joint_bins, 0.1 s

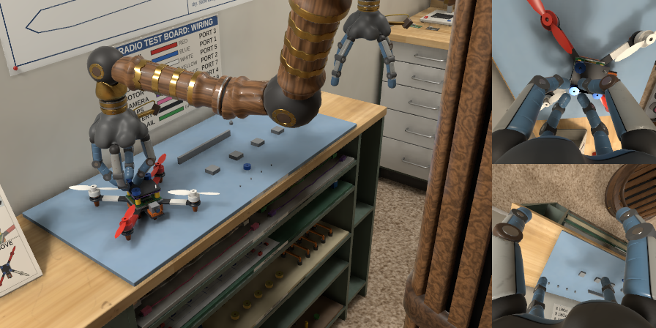R joints 71 46 -89 105 47 -101 -60, 602 -353 1061, 0 0 -100, 0 100 0, 195, tips 0 -110 179, 109 0 179, 0 109 179, -109 0 179. L joints -32 26 67 89 -24 -99 21, 627 389 954, 0 -1 -100, -55 -84 1, 27, tips 0 23 179, 24 0 179, 0 -23 179, -23 0 179. Torso joints 631. Base. Camera -449 736 1598, 73 -47 -49, -55 -83 -3

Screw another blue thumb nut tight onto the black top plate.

128 128 128 128 128 128 128 255 128 128 128 128 128 128 128 128 128 128 128 128 124 133 138 129 122 131 166 36 128 128 128 128 128 128 128 128 128 128 128 128 128 128 128 128
